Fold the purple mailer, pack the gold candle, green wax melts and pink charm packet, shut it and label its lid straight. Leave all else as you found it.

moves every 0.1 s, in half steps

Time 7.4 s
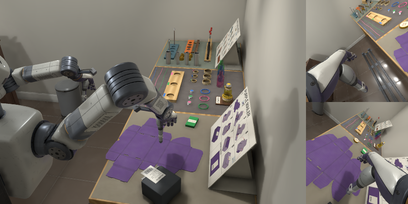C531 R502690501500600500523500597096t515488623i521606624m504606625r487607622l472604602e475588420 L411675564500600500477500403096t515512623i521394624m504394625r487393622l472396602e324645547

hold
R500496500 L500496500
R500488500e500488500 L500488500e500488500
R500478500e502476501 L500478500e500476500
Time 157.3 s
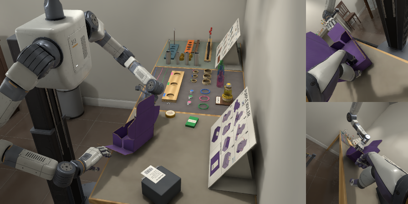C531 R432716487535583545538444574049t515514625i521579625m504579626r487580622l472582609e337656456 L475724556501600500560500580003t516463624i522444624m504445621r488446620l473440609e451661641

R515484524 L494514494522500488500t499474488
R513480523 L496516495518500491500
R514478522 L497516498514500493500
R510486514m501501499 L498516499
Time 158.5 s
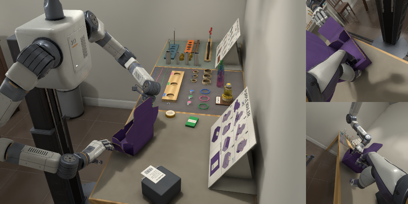C531 R435712492535582545538444574050t515514625i521579625m504580625r487580622l472582609e337657456 L475724555507599511560486579003t516462623i520443624m504444622r488446620l473440609e454661638

hold
L498516499511500495500
R505498503 L497516498518500491500
R511492517504500498500 L496518495522498488500
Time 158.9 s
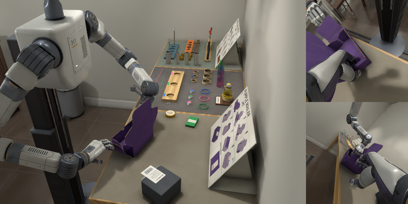C531 R435712492535582545538444574050t515514625i521579625m504580626r487580622l472582609e337657456 L474724555512597519559478577004t516462623i520443624m504444622r488446620l473440609e455661637

R518486534508500496500 L498518496521498490500
R523486544508502496500 L498516499514500493500
R527488547508502496500m501500500
R528492545507500497500 L501516503
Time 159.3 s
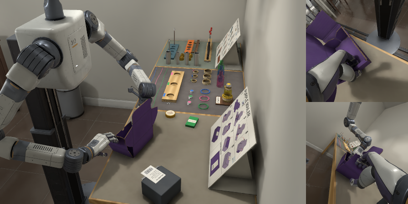C531 R440709501538578549536438570050t515514625i521579625m504579625r487580622l472582609e339660460 L474725554516595526558469575004t516463623i520443623m504444622r488446620l473440609e456662633

R529496546504498498500
R531498547504500498500
R528498545504500498500
R519500529m500501500
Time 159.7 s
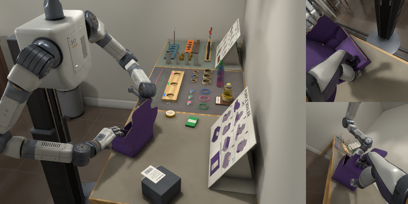C531 R445708510539576551535436568049t515514625i521579625m504579625r487580622l472582609e343665464 L474725554516595526558470576004t516463623i520443623m504444622r488446620l473440609e456662633

hold
Ri500502500
R503500499m499500500
hold
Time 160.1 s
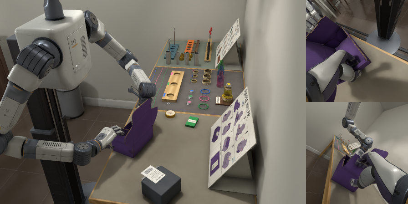C531 R446708511539576552535436568049t515514625i521578625m504580625r487580622l472582609e344666465 L474725554516595526558470576004t516463623i520444623m504444622r488446620l473440609e456662634

R506504506i500503501
R516512520
R523520534499500502500
R524524540494502506500i500503500m501500500
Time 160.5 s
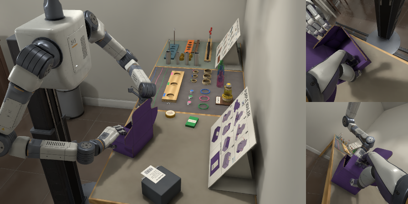C531 R448711516539577551535436569050t515514625i521579626m503579625r487580622l472582609e346668466 L474725554516595526558470576004t516463623i520444623m504444622r488446620l473440609e456662634

R522522536487502508500
R514524526479502513500
R507522514478502512500
R504514505486502507500i500499500
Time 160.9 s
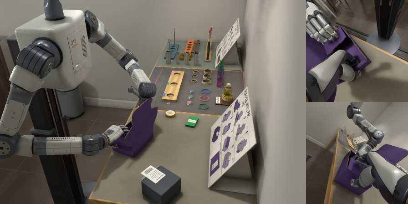C531 R450715520533585540541449576051t515514625i521581626m504579625r487580622l472582609e350670467 L474725554516595526558470576004t516463623i520443623m504444622r488446620l473440609e456662633

Ri500498500
Rm499500500
hold
R503502499496500502500t500505500r500495500l500493500
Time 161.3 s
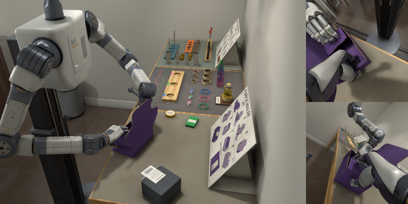C531 R450716520533586539541450576051t515514625i521580626m504580625r487580622l472582609e350670467 L474725554516595526558470576004t516463623i520443623m504444622r488446620l473440609e456662633

R504506501490500508500i500500499
R508508503484500513500t500505500r500495500l500493500
R508510503480502516500t500507499i500495500m501498500l500500501
R508510503479502517500t500505499l500501500
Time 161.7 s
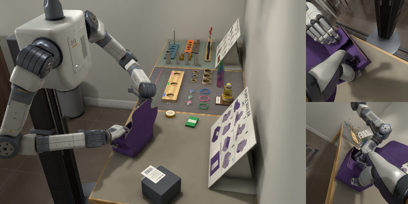C531 R451717520525593528546463581045t515519624i521579625m504579625r487575622l472576609e352671468 L474725554516595526558470576004t516463623i520443623m504444622r488446620l473440609e456662633

R509512501476502518500t500505499i500495500m500496499r500499500l500501500
R510514499475502519500t500505499i500495499r500498500l500498500
R511516498475502519500t500505500m500497500
R511518495478502519500r500498500
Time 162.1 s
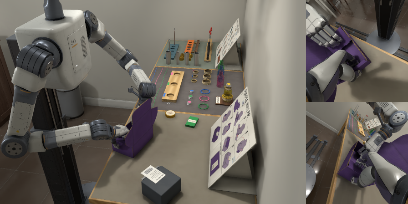C531 R452720519511599511551485585038t516523624i521575625m504576625r488573622l472574609e357675472 L474725554516595526558470576004t516463623i520443623m504444622r488446620l473440609e456662633

R510520492483500515500i499497500r500498500l500499500
R507520493487500513500t499504499i499497500m500497500r500498500l500498500
R506518492488500511500t499504499i500496500m500497500r500497500l501497500
R506516492492500509500t500504499r500499500
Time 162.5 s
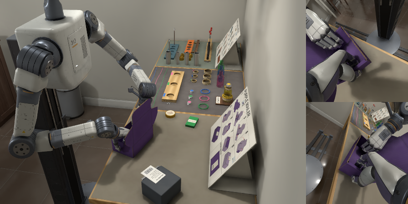C531 R452723518503600501552497586031t515527623i521572625m504573625r488570622l472572609e363677474 L474725554516595526558470576004t516463623i520443623m504444622r488446620l473440609e456662633

R503512492m500498500r500499500l500498500
R498510492503500502500t500502500i500498500r500499500l500498500
R497510491506500499500t500502500i500498500m500498500
R497510491507500497500i500497500
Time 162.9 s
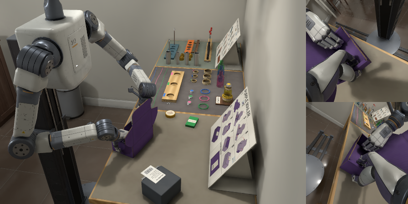C531 R452725516502600503552496586027t515529623i521571625m504572625r488570622l472570609e363677473 L474725554516595526558470576004t516463623i520443623m504444622r488446620l473440609e456662633

R498508492505500496500t500503500i500496500m500498500l500499500
R498508492503500499500t500504499m500497499l500498500e490496501
Rt500505499i499494499m500496499
R499508494t501505499i499493499
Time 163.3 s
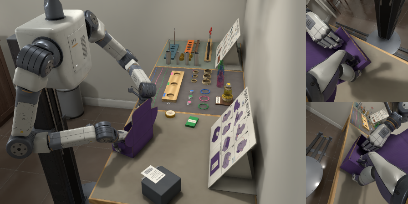C531 R452725516504600506552493585023t515534622i521571625m504572625r488571622l472568609e361676473 L474725554516595526558470576004t516463623i520443623m504444623r488446620l473440609e456662633

R501500498500500500500t501505499i499492499m500495499l500499500 L501500498500500500500
Rt501505499r500498499
Rt501508498i500492498m500495499r500498499l500498500
R501502498t501510497i500491498m500495499r500498500 Lt503470486i500515495m501506498r500503499
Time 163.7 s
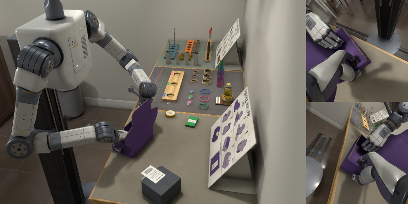C531 R452725516504600507551492585020t516534623i521569625m504570625r488569621l472567609e361676473 L475724554516596525558471576004t516462623i520443624m504443623r488445621l473440609e456662634

Rt501511496r500499500
Rt501512496i500491498m500495499r500499500 L500504500
R499504497t501513495r500498500 L501510503503498499500
R499508494t501514495i499490498 L499518504506498499500
R499510494499500502500t501515495i499489498m500494499l500499500 L498520506
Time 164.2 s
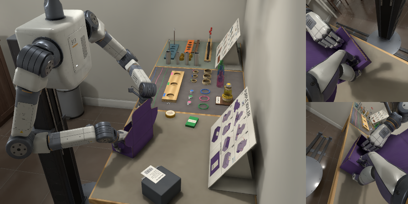C531 R452725516504600507551492585019t516535622i521569625m504569625r487569622l472566609e361676473 L474724554516595526558470576004t517463624i522443624m504444623r488446621l473440609e456662633

Rt501516494i499488497m500493498r500497499
R499508494499500502500 L500520507
R499508494503500499500t501517494i500486497l501498500
R499508494504500498500t501518493i500486496m500492498
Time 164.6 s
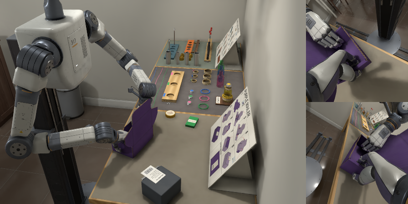C531 R452725516505600507551491586019t516535622i521569625m504569625r487569621l472566610e361676472 L474724554516595526558470576004t517463624i522443624m504444623r488446620l473440609e456662633

R499508494504500498500t502519492i500485496l500499500
R499508494503502499500
Rt502521491i499484495m501491497r501496499
hold
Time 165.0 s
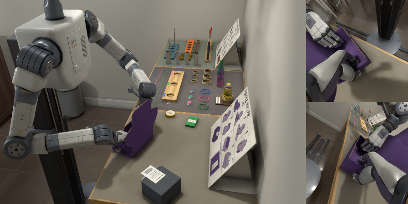C531 R452725516507599511551487585018t516536622i521569625m504569625r487569621l472566610e360676471 L474724554516595526558470576004t517463624i522443624m504444623r488446620l473440609e456662633

R501506496499500502500t502522491i499483495
hold
Rt502523490i499482495m500490497r500496499
R499506497502500501500
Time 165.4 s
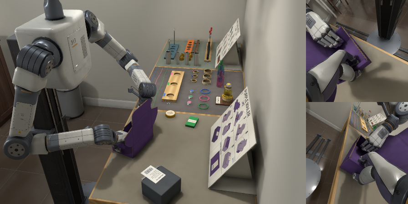C531 R452725515507599510551488585016t516537622i521568625m504568625r488568621l472566610e360676471 L474724554516595526558470576004t517463624i522443624m504444623r488446620l473440609e456662633

R499506497508500496500t502523490i499482495m500490497r500496499l501496499
R501506496514502493500
R501504496518502491500t502523489
R499504497516500491500
